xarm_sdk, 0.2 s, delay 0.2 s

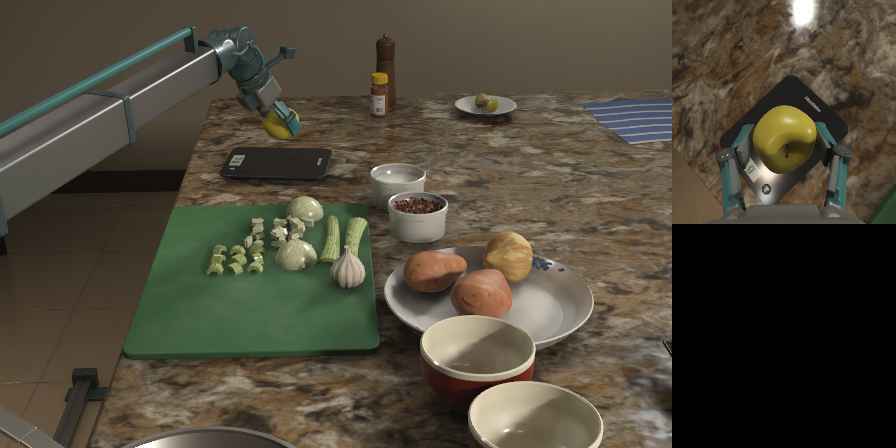R 557 991 108, 36 44 -82, 68 -73 -10, 71. Camera 669 -881 738, 0 91 -42, 100 -1 -2
arm.set_servo_cartesian([557.4, 990.5, 107.7, -173.4, -34.3, 39.1])
arm.set_gripper_position(632)

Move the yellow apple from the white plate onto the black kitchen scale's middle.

arm.set_servo_cartesian([553.2, 995.5, 94.2, -173.2, -34.3, 39.1])
arm.set_gripper_position(584)
